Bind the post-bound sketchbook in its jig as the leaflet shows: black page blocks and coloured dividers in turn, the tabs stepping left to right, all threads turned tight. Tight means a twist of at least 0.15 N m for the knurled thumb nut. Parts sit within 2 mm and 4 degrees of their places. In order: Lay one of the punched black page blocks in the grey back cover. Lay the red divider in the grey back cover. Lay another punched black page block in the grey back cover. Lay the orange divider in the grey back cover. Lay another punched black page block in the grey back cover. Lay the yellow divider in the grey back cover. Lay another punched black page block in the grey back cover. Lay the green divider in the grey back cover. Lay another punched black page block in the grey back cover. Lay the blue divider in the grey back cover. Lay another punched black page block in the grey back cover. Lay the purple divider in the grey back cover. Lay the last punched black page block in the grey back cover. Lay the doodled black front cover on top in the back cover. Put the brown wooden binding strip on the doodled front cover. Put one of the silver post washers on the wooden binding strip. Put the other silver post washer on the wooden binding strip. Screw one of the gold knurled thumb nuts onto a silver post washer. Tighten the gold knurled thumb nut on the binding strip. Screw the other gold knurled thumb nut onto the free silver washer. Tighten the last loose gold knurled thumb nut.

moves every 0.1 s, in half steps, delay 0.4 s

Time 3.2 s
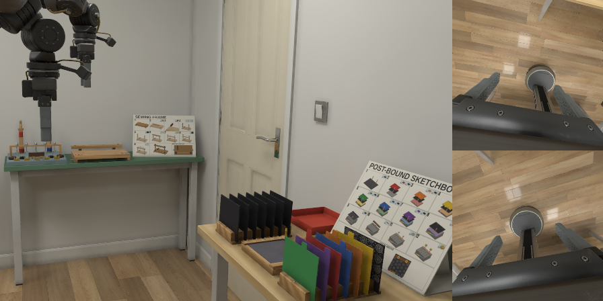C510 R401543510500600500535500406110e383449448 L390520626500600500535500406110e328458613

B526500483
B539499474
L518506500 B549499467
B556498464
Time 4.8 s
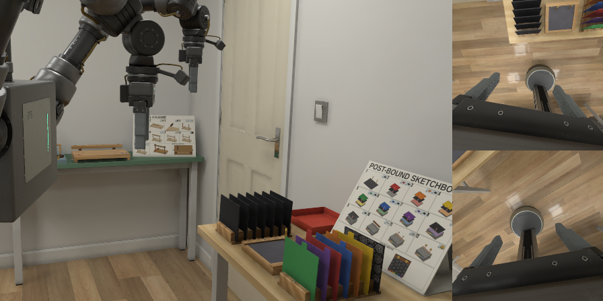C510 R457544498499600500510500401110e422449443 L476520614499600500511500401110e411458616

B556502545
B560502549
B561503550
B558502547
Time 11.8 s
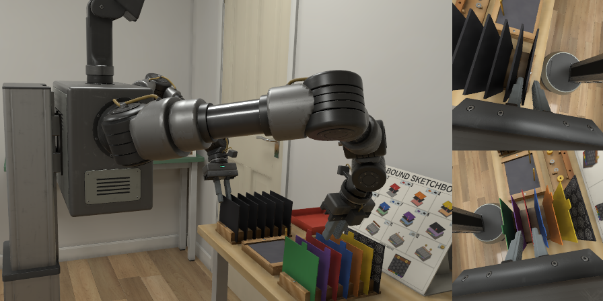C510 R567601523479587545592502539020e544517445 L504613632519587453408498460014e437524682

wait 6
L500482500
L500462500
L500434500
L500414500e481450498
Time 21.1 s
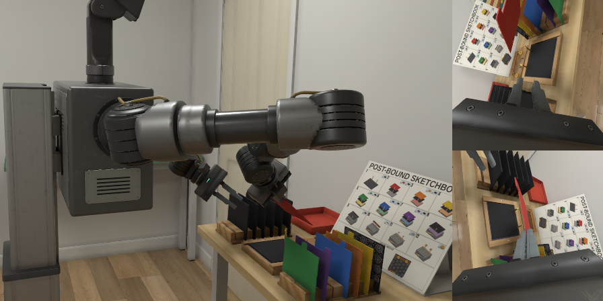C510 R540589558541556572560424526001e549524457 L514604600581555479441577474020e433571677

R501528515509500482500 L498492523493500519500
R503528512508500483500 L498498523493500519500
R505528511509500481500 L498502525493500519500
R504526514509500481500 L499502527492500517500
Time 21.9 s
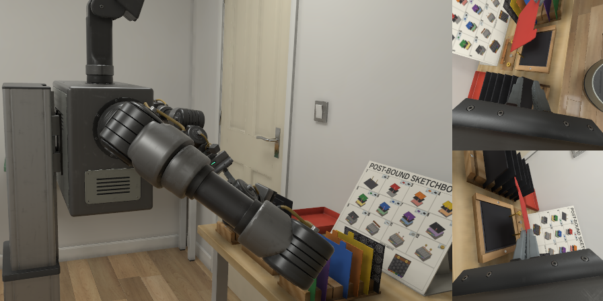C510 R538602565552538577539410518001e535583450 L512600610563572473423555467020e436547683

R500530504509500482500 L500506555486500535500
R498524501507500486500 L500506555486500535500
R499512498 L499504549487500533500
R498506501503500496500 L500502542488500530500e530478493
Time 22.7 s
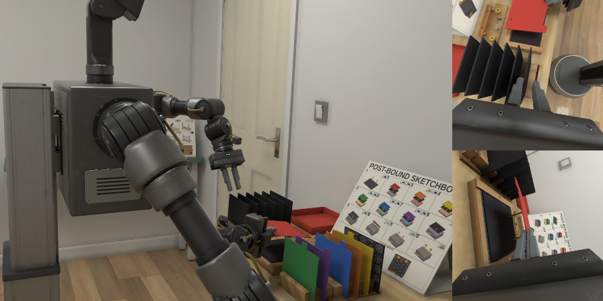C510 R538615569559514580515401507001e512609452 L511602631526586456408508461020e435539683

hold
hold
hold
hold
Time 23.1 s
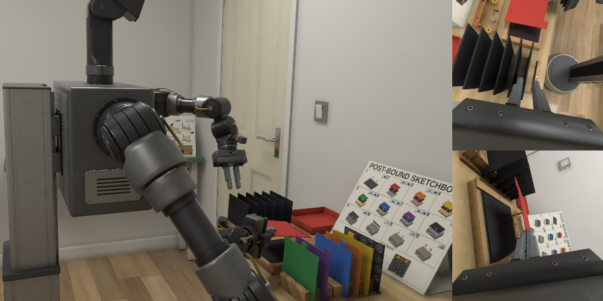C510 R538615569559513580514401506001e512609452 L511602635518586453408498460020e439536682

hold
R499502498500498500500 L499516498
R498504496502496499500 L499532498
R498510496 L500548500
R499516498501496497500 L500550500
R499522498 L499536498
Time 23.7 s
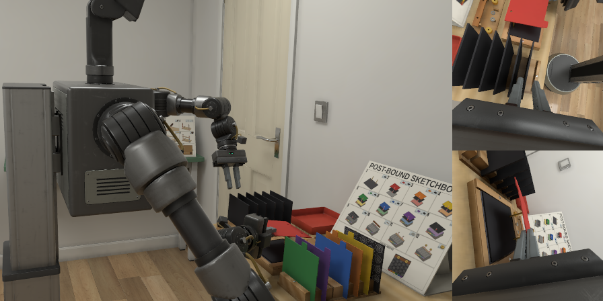C510 R538615569559513580514401506001e512609452 L511602635518587454408498460020e439536682

R500530500499500503500 L500518500500500500480
R499542498498500505500
R500548500498500505500
R500540500497500504500 L500500500
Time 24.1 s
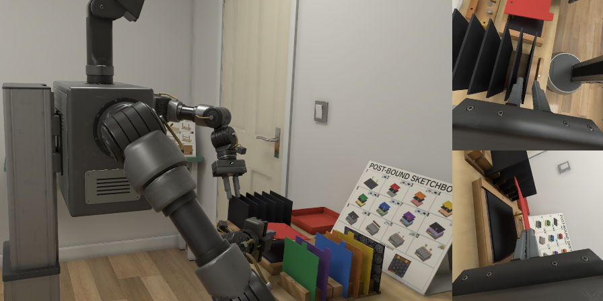C510 R538618569557512582513401506001e512608451 L511612635518587453408498461020e439541682

R500526500497500504500
R500512500
hold
hold
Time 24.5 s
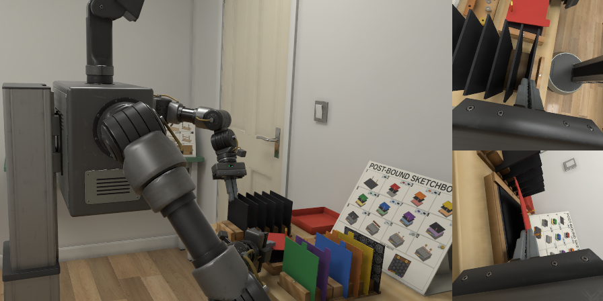C510 R538627569556515581516402507001e511610450 L511613635518587453408498461003e439542682

hold
R500500500500500500510 L500482500
R500500500500500500508 L500462500
L500434500
L501412497
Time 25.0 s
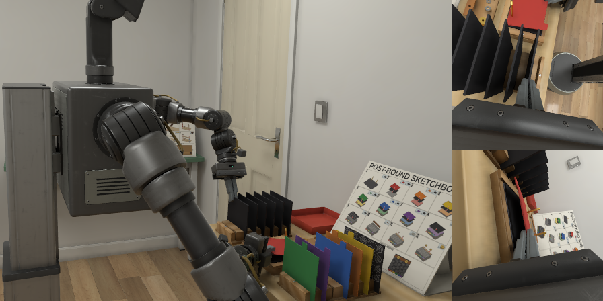C510 R538629569556516581517402508001e510610451 L511613635518587453408498461003e439542682

L501398497e499444503
L500396496499500498500e496438497
L502410486504502494500e496450500
R497498499 L503432474505502487500
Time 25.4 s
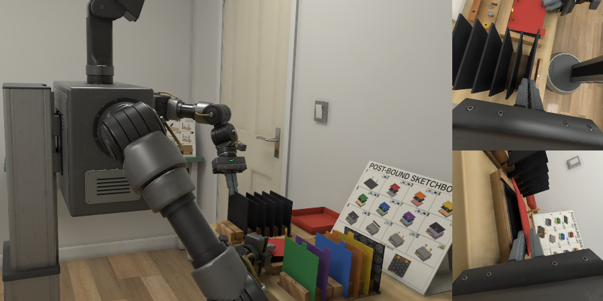C510 R538629569556516581517402508011e510610451 L511606635518587454408498460003e439539682

R492498493 L506460457509500478500
R484500485500500500512 L509484445512500470500
R476496476501500502500e491500480 L510498436513500467500
R469490468500500504500e492496473 L510504431514500465500
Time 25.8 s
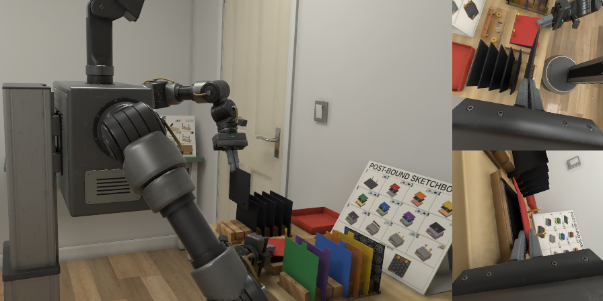C510 R538629569556516581517402508008e510610451 L512585634520587454408501461003e438527682

R478480462494500511500e503484463 L512506430513500463500
R492464460491500519500e519468460 L512510430513500463500
R508450461489500527500e547442458 L512512432514500465500
R518442463487500533500e572414460 L514514436515500466500
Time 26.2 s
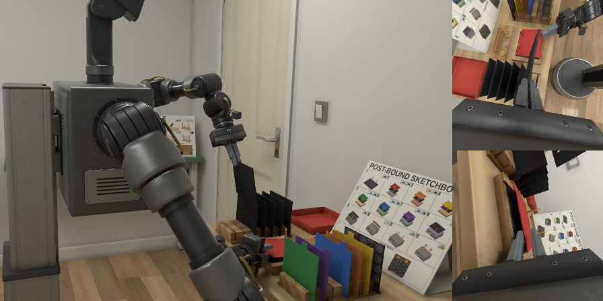C510 R535629566556516581518402507020e508610448 L513580623537585462410522462003e437527683

R521440466486500531500 L516514440513500467500
R520444466485500529500 L514516445512500470500
R517448470487500528500 L514518454511500473500
R517452470489500527500e583340490 L513522463510500473500
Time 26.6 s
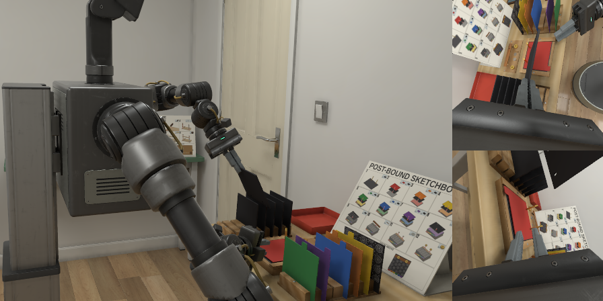C510 R532622558553528580530406513020e512604440 L516582609558576471420549465003e443531680

R519456469488500526500e565348498 L513526467510500473500
R520466471487500524500e546376503 L513524472509502476500
R519478475488500521500e527410505 L513522481509502481500e493574490
R518486483491500518500 L511524486506500484500e472586498
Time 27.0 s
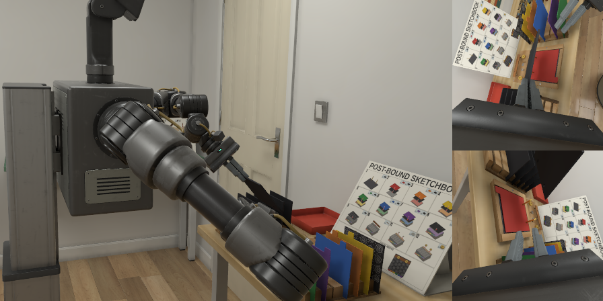C510 R536610551545546577549416521020e530579434 L519585597574564478433568471003e456537673

R520488486492500515500 L509524487505500487500e453614500
R518488487492500515500 L508522485504502485500e422652490
R518488487492500515500 L510520484506502484500e403682468
R519494489493500512500 L512516492506500484500e391692438
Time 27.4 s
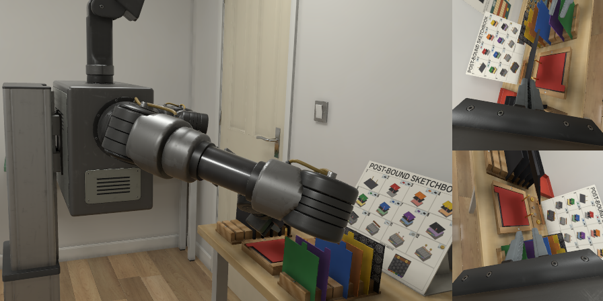C510 R540602545537558573562426527020e540554433 L522591591583552481445580477003e459551669

R524498491494500511500 L511516499506498484500
R524502491495500513500 L512516501504498485500
R524500491494500511500 L513518505506498484500
R523500492494500511500 L514520502506498484500e434588407
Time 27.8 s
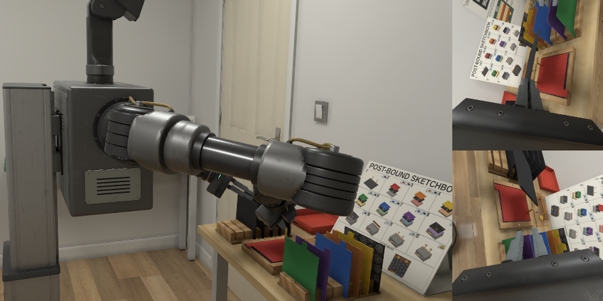C510 R544600542531565569570435530020e541544433 L525597587587545482452585480003e447579667

R534502488492502517500 L514528498507498481500e437578404
R556504483488502526500 L521542492509498476500e441564406
R569506478485500534500 L521548492511498473500
R575506476484500536500 L514544496511498473500
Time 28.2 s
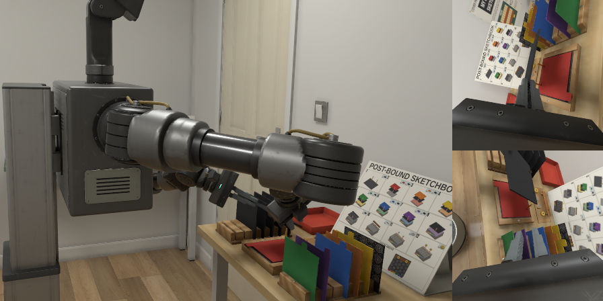C510 R549599540525571566575443533020e541541433 L527601587591538484460590484003e428609649

R575506476484500536500 L505534497508498479500
R573506477483500534500 L500524500504498485500
R569504478483500534500 L498514501503500492500
R563504479484502532500
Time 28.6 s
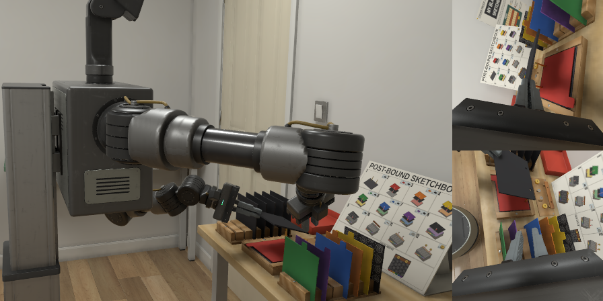C510 R559600537512579560584459536020e542537435 L531609585596525486474596489003e416621632

R550502483490502525500 L500502500501500497500
R532502489492500515500
R517500494494500507500 L499498498
hold
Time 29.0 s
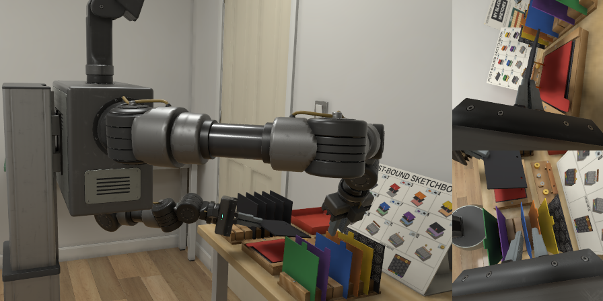C510 R573601533493585552590483540020e547533446 L531615585598515488484599493003e411624628

hold
hold
hold
hold
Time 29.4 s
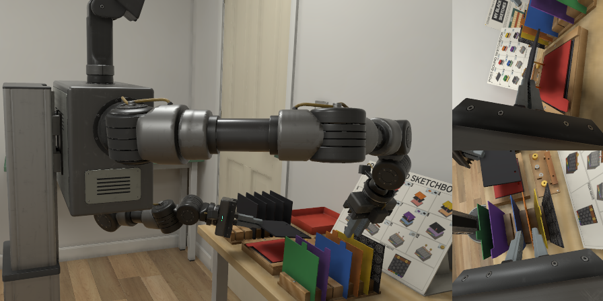C510 R582602530479586546592502540020e550530458 L531616585598514488485599494003e411624627

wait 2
R499516498 L500502500
R499532498 L500504500501502497500
R499546498 L497508499
R500552500 L497514499501502497500
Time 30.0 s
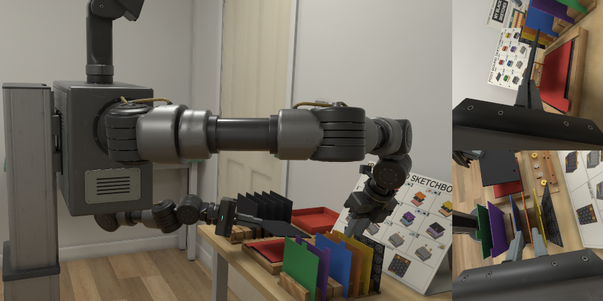C510 R583602530479587545592502539020e550530458 L531615585598514488486599494003e411624627

R498538501501500502500 L499524498499500498500
R500518500501500502480 L500530500498500501500
R500506500 L498540501499500503500
L498548501500500504500
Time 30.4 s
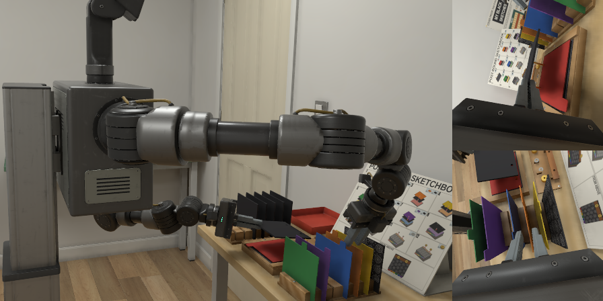C510 R583609529479587545592502539020e550533458 L531617585598513487487599494003e410624628

L500540500499500503500
L502522499
L500510500
hold
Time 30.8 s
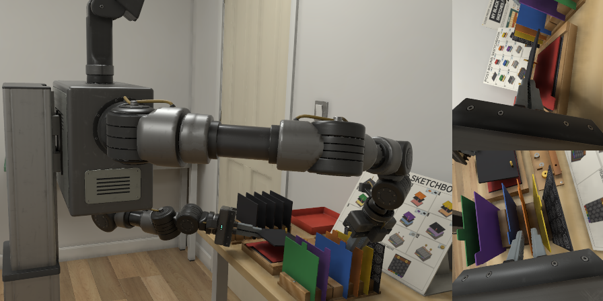C510 R582613529478586545592502540009e550537459 L531624585598513487486599494003e409624627

hold
hold
R500482500e502482495 L500498500500500500510
R500460500e498470492 L500498500500500500507e502498504
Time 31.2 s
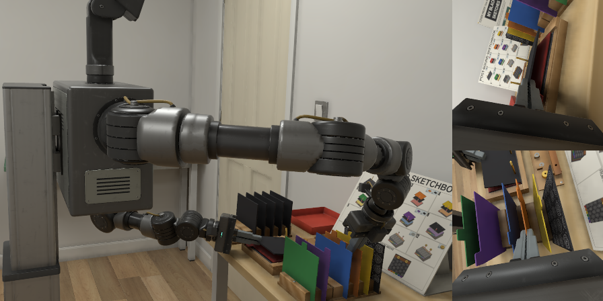C510 R582613529478586545592502539001e550537459 L531629585598514487485599493003e408625626

R500432500
R501412502
R498402501500500500500
R497396504501500497500
R489410510503500492500
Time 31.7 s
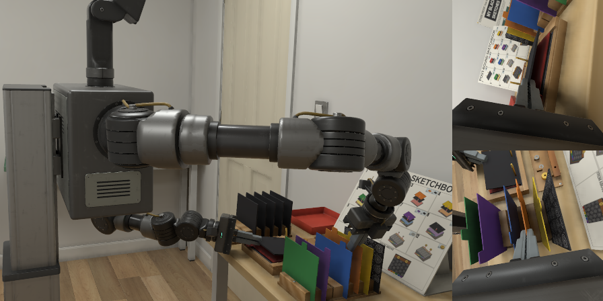C510 R583610529478586545592502539001e550534458 L531629585598514487485599493006e409626627

R478430519505500487500 L497500499
R463460529508500479500 L488500499
R452484538513498472500 L479498499500500500510
R444498546515498466500e487518449 L466496498499500503500
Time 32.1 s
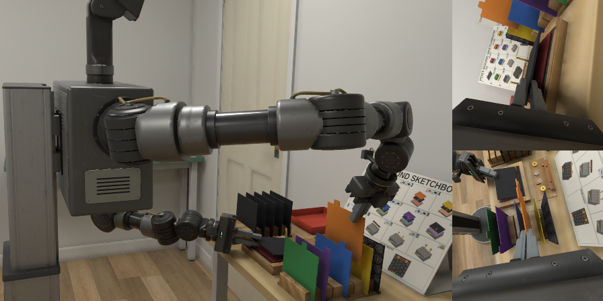C510 R583590530479586546592501539001e549523457 L531629585598514487485599493010e409624627

R443502549517500466500 L456490501498500505500
R442508550517500466500 L455480512494500511500
R442510550516500464500 L462466522491500519500
R442512551516500464500 L475450532487500528500
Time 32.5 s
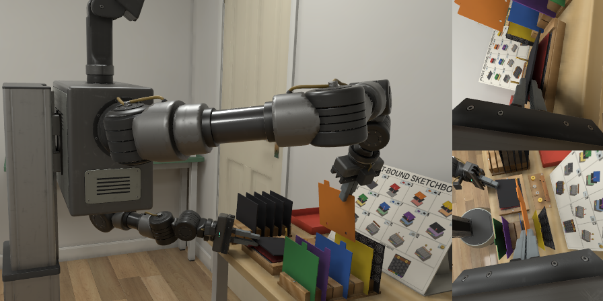C510 R575580535492586551591485539001e547521448 L529628585598514487485599494010e407624627

R444514551515500466500 L484442536487500533500
R454514544515500471500 L488446536488500530500
R462514536512500474500 L490452531489502527500
R466514531510498475500 L490458527490502525500
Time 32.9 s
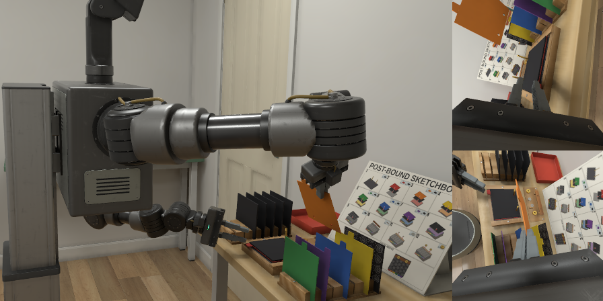C510 R563581545514579560583458536001e545526443 L520624587597522486477597490020e401623632

R471516527509498478500e509528524 L490462527491500524500
R474520525509500481500 L490464525491500522500
R475522523509500481500 L489464529491500522500e591344581
R476526520509500478500 L491470533491500524500e574360554
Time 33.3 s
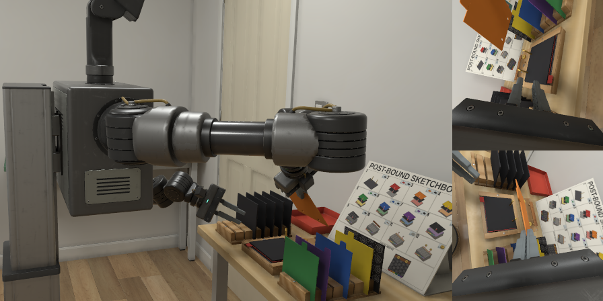C510 R553584555530567567572437530001e547532447 L517613593590540483457588481020e410611652

R478530519509500478500 L494476534492500526500
R479534516510498480500 L496480533492500526500
R482536517512498479500 L496484533492500526500
R486534513509500478500 L499490531491500524500
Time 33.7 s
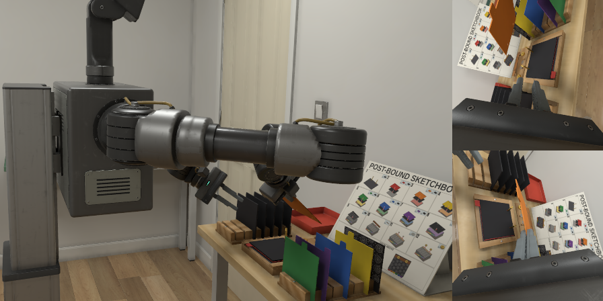C510 R547588560540557572561425526001e549539453 L515605599583551480445580475020e429582673

R489532510509502481500 L503496530492500521500
R490532511509500481500 L504500531494500520500
R493536512509500478500 L505502535492502521500
R493544514514502474500 L508504545489500527500
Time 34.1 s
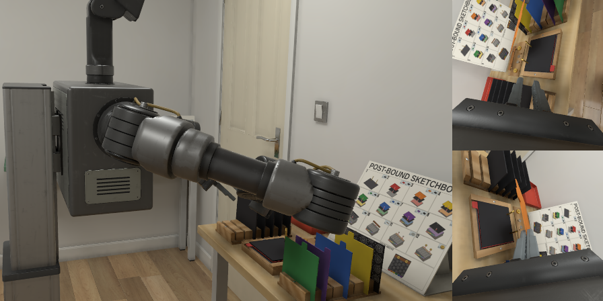C510 R543595565547545576548415521001e544564451 L513600606574563477433568470020e436561679

R491550513515502471500 L510506555487500533500
R493546508513502472500 L510506559486500535500
R495538504511502477500 L510506559484500536500e513466500
R498528501508502483500 L511506557484500536500e521466497
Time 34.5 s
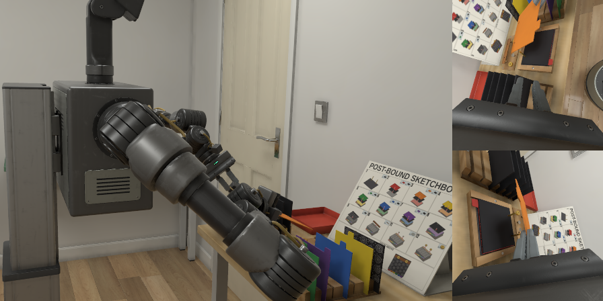C510 R540603567552535578536408517001e526595449 L514600612563572473423555467020e435555682

R498518501506502489500 L511504557486500535500e532468492
R498508501 L509504553488500535500e538470487
L508502545489500529500e540468486
R500500500 L507500534492500521500e533474487
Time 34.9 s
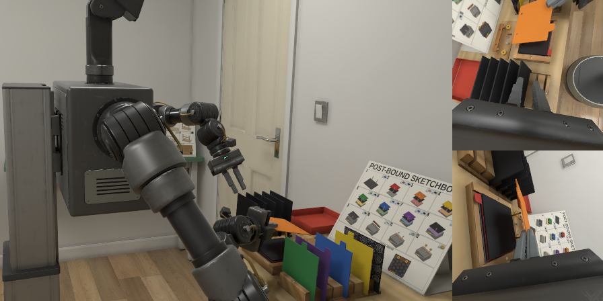C510 R538613569557519580520402509001e510610451 L516601624544582464413531462020e435549683

L503500521495500513500e523478492
L500502509e512492497
Le502500499
L500500500
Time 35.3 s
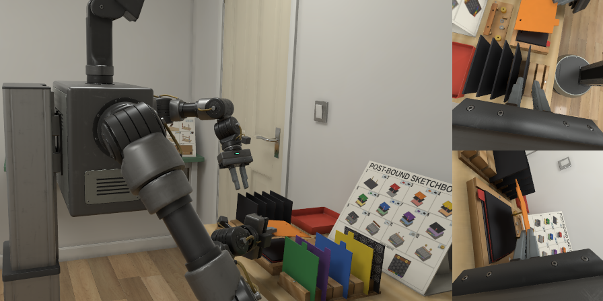C510 R538615569559514580515401506001e507612451 L518602635524586455408505461020e442542680

hold
L500500500
hold
hold
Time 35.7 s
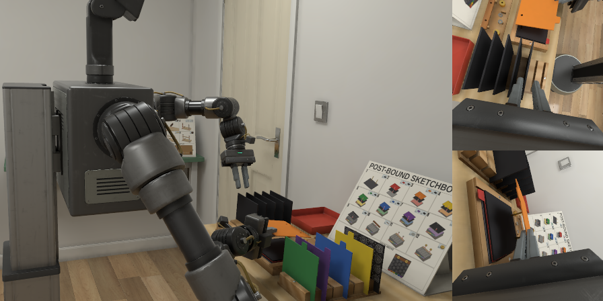C510 R538615569559514580515401506001e507612451 L519602638518587453408498461020e445540679

R499502498 L500514500e501496502
R499504498501500497500 L500532500
R499510498 L499546498e500512500
R498514501501500497500 L497550499
R498522501 L498538501
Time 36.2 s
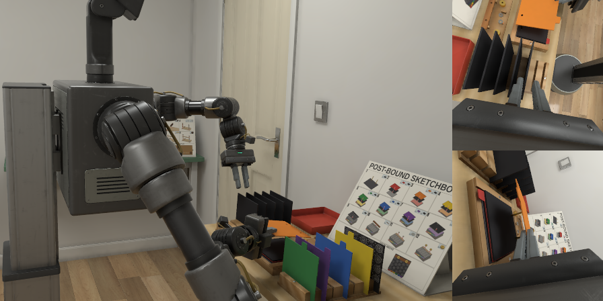C510 R538615569559514580515401506001e506612451 L519602638519587454408499461020e445540679

R500530500 L498520501500500500480
R499540498498500501500
R499546498e498502501
R500538500499500503500e501502502 L499500498
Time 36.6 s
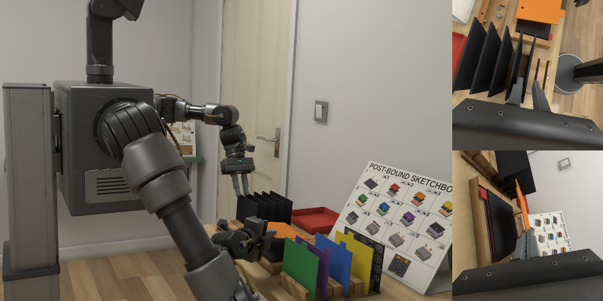C510 R538617569559512580513401506001e506613451 L519610638518587454408498461020e445542679

R500520500 L500500500
R500508500
hold
R500500500
